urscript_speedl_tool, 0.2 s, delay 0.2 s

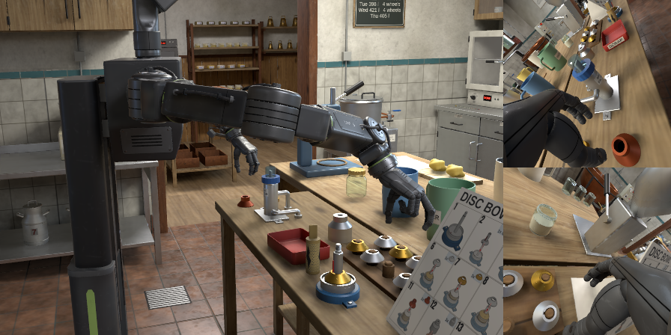R 323 377 1090, -1 100 0, 87 1 -49, 65, tips 13 1 105, 20 78 105, 5 78 105, -8 33 55, -18 32 50. L -31 424 1779, 0 100 0, -78 0 62, 44, tips 13 -11 105, 20 -68 106, 5 -68 105, -9 -34 56, -18 -33 50. Base. Camera 546, 0 23 97, 100 2 0

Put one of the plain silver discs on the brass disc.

speedl(in_tool([0.001, -0.003, 0.172, 0.02, 0.02, 0.38]), a=5) # right
rq_move(49) # right
set_thumb([0.000, 0.000, 0.000]) # right
set_index([0.000, 0.000, 0.000]) # right
set_middle([0.000, 0.000, 0.000]) # right
set_ring([0.000, 0.000, 0.000]) # right
set_little([0.000, 0.000, 0.000]) # right
speedl(in_tool([0.001, 0.002, 0.000, 0.00, 0.00, 0.00]), a=5) # left
rq_move(114) # left
set_thumb([0.000, 0.000, 0.000]) # left
set_index([0.000, 0.000, 0.000]) # left
set_middle([0.000, 0.000, 0.000]) # left
set_ring([0.000, 0.000, 0.000]) # left
set_little([0.000, 0.000, 0.000]) # left
set_base([0.000, 0.000, 0.00])
